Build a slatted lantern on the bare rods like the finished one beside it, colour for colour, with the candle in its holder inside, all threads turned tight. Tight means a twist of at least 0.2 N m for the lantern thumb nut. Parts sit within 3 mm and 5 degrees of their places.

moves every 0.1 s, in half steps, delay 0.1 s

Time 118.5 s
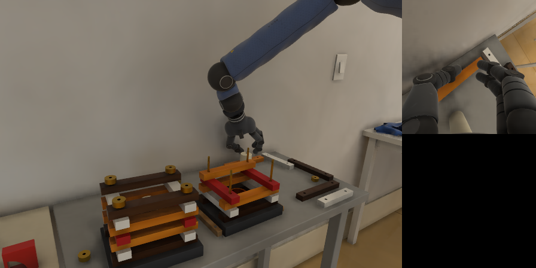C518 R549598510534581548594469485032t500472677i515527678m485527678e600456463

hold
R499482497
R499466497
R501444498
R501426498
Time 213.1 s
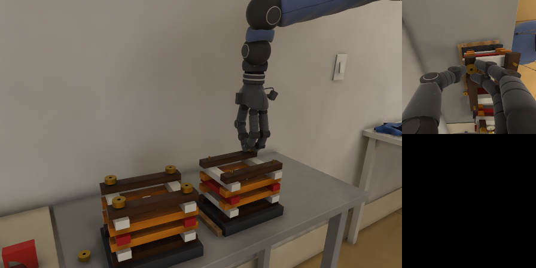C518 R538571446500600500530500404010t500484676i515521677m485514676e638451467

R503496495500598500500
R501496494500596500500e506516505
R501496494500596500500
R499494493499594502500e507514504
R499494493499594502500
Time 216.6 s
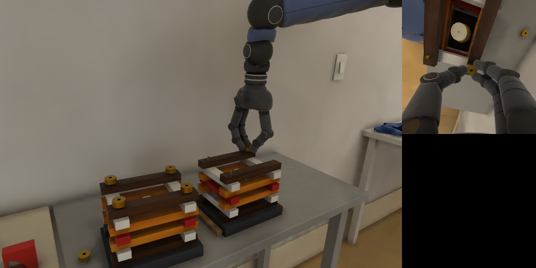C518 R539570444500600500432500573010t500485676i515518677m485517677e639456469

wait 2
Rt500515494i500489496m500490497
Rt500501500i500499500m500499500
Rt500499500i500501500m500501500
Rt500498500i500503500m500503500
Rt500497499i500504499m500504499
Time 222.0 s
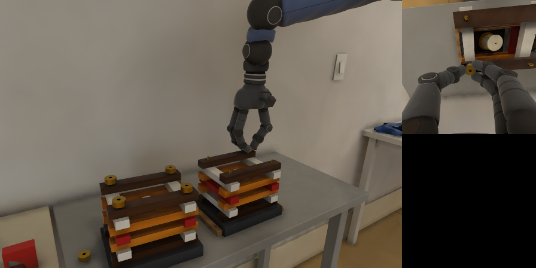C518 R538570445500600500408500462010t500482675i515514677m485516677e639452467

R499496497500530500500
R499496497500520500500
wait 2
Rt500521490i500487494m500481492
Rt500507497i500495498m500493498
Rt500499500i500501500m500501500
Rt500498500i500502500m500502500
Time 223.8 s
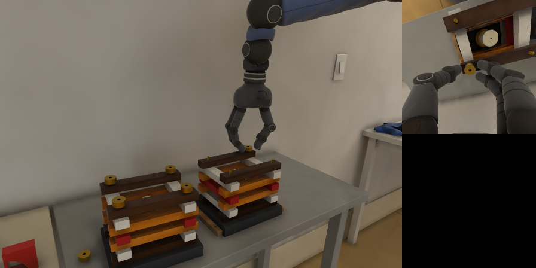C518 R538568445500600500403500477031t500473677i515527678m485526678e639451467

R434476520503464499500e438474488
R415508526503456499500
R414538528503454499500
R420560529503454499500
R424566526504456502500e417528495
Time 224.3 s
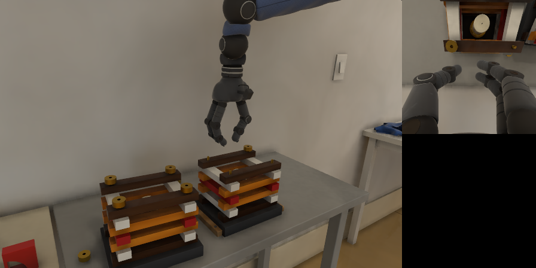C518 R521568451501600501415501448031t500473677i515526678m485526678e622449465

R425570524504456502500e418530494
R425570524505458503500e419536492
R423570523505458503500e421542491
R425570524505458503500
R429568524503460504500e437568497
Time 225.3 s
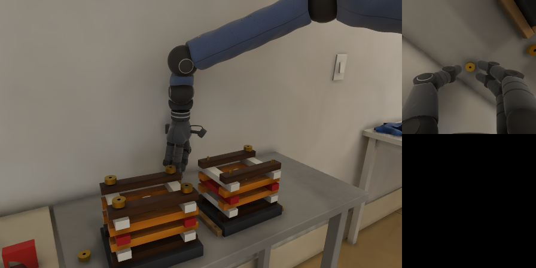C518 R484602465498600504470503405031t500473677i515526678m485526678e585468461

R503498499501500503500
hold
hold
R499510497
R499522497t500505500i500496500m500496500
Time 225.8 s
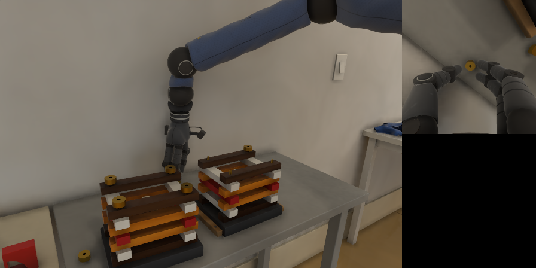C518 R484603465497600504470503405031t500473677i515526678m485526678e585468461

R499526497i500489500m500489500
R499520497t500506500m500490500
R502510496t500506500i500495500m500495500
R502502496t500505500i500497500m500497500
Rt500505498i500497499m500497499
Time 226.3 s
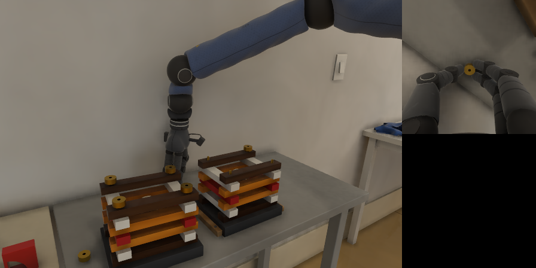C518 R484609465497600504470503405016t500478677i515517678m485517678e584472461

Rt500512494i500490496m500490496
R501498498500498500500t500517492i500486495m500486494
R505482496500492500500t500515493i500487495m500488495
R513464493501484498500t500516494i500485495m500486495
R526444484502464501500t500516493i500485494e524454501
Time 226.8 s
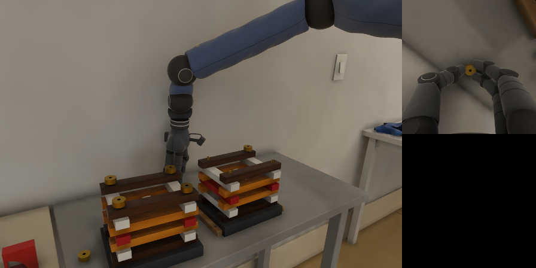C518 R484608465497600504473503404012t500482676i515516677m485516677e584472461

R540430475502446501500t500517493e549456510
R549424471500434500500t500517493e562470516
R550430472499430497500t500516494i500486495
R548430473501430498500
R549430471501428498500
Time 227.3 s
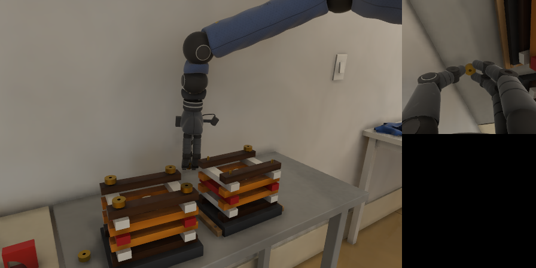C518 R495591460495600503522504403011t500482676i515516677m485515677e598459463

R550430469498428499500t500515494i500487495m500488495e556466504
R551430470498428499500t500514494i500488495m500489496e559482508
R550436472501428498500
R549442471501430498500t500513495m500490496
R547454470499430497500i500489496
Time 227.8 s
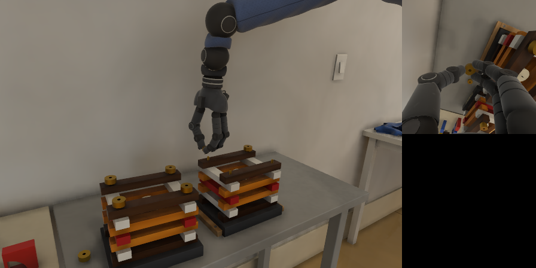C518 R508573452494600500579504438012t500481676i515516678m485515678e614449464

R549466471499428497500e539474495
R550476472501428498500e539476495
R551478470501428498500e536478496
R549480471499430497500e533482497
R549484471498430499500e537490499
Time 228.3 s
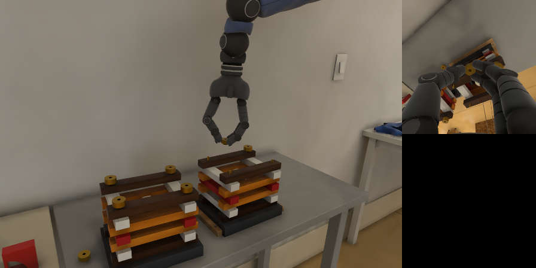C518 R522565445496600497600504501012t500481676i515516678m485515678e626441463

R549490471500428500500e538518509
R550494469501428498500e535522511
R549498471501428498500e529508504
R547498470501430498500e525496499
R550498469499430497500t500512495e527498500
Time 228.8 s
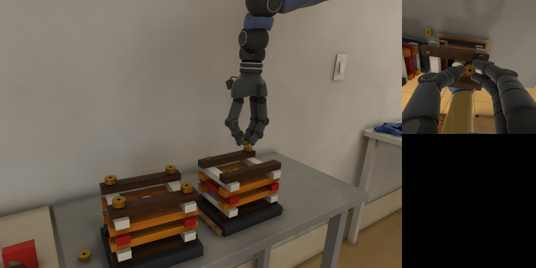C518 R535563437499600495577504564012t500481676i515516678m485515678e636441463

R550500469498428499500e528496499
R549504471500428500500e526498498
R549504471501430498500e525498499
R549504471501432498500e525500499
R543504473500436500500e526498498
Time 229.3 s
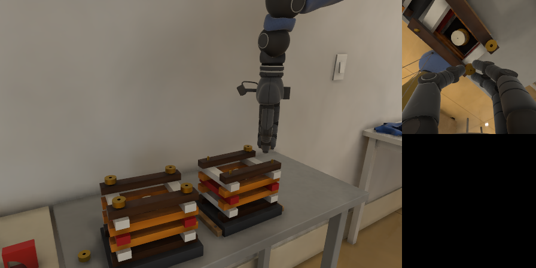C518 R549564430503600496521503598012t500481676i515516678m485515678e643439463

R534504477500450500500e519502498
R522502484501466498500
R511500492501484498500
R503498495498496499500
R502496496498500499500
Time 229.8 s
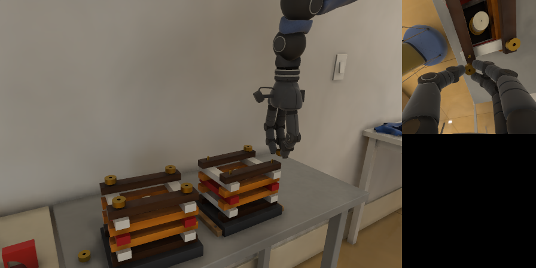C518 R557566425504600498480503598012t500481676i515516678m485515678e647438462

hold
R497498496
R486500493
R476502490
R475506492
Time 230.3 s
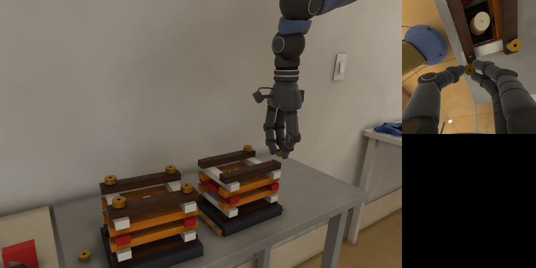C518 R555566425505600497480504598012t500481676i515516678m485515678e643438462

R480508492
R489504494
hold
hold
hold
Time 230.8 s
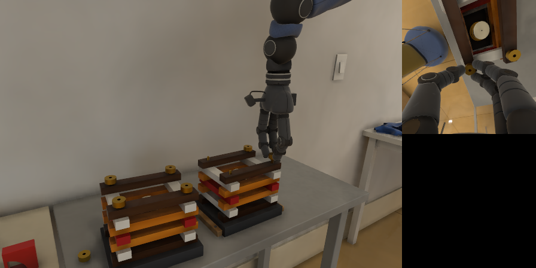C518 R552568424505600497481504598012t500481676i515516678m485515678e640438462

R497500496
R497502496
R499504497i500488495
R502504496
R502502496
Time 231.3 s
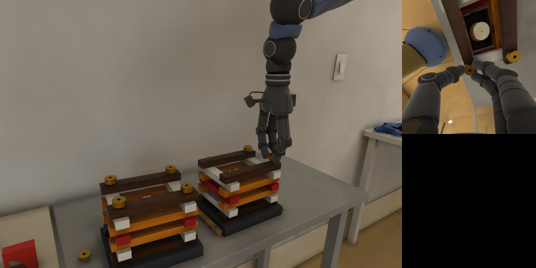C518 R551568424505600497480504598012t500481676i515516678m485515677e639439463

hold
hold
hold
R501500498
R501504498
R501504498t500514495i500488495m500491497
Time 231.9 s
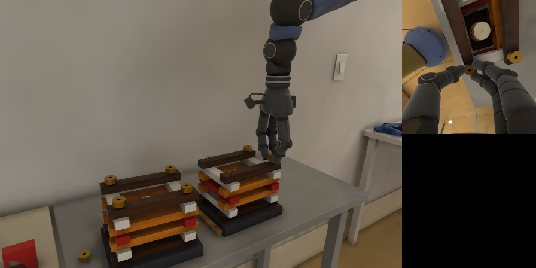C518 R551569424505600497480504598012t500480676i515515677m485514677e639440463

Rt500516494i500488495m500491497
Ri500487495
hold
R501502498502500501500t500515494i500488495
R502502496504500505500t500513495i500490496m500493498
R504502497504506509500t500512496m500494498
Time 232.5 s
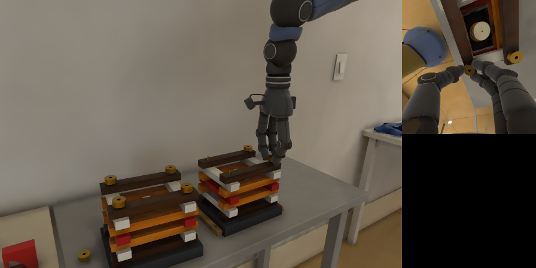C518 R551570424503600499480502598011t500480676i515515677m485514677e640440463

R502502496503540506500t500511496i500491497e521510504
R499502497501576503500m500495498
R498502499500594500500t500510496i500492497e503508504
R498502499500598500500
R498502499500600500500m500495499
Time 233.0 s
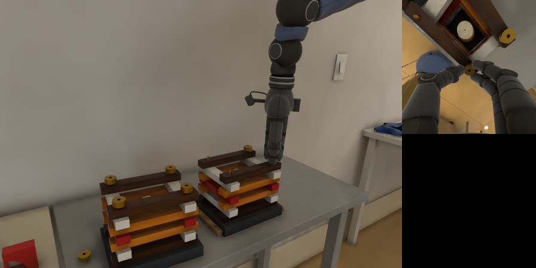C518 R551570424500600500535500593012t500480676i515515677m485514677e642441463

R497502501500598500500e503514506
R497502501500598500500t500512496i500491497m500494498
R497502501500598500500e504512505
R499502502500598500500
R498502504500600500500e504512505
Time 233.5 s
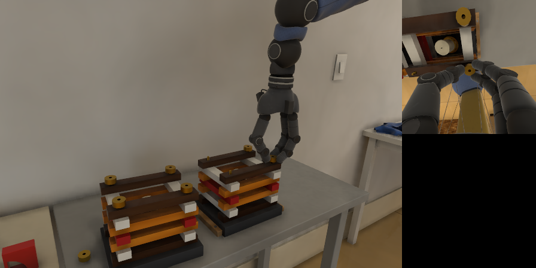C518 R551570424500600500598500520012t500480676i515515677m485514677e642444464

R498502504500600500500
R501502503500598500500e507512504
R503502504500598500500t500509497
R503500504500598500500e507512504
R503500504500598500500
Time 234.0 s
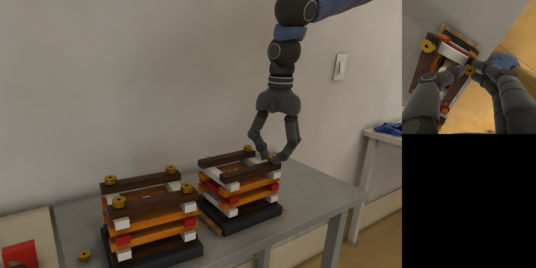C518 R551570424500600499581500441012t500481676i515515677m485515677e643445465

R503500504500598500500e505514503
R504500502500598500500
R504500502500598500500t500507497i500491496m500493498e506508501
R504500502500598500500
R504500500501598498500
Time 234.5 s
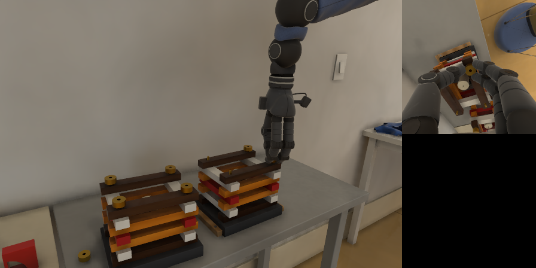C518 R551570425500600499503499400012t500482676i515517678m485516678e644447466

R504500500501596498500i500489496m500492498e504510505
R504498500500596500500t500508497i500488496m500491497
R505498498500594500500e510508503
R504498497500594500500
R504498497500594500500e502508501
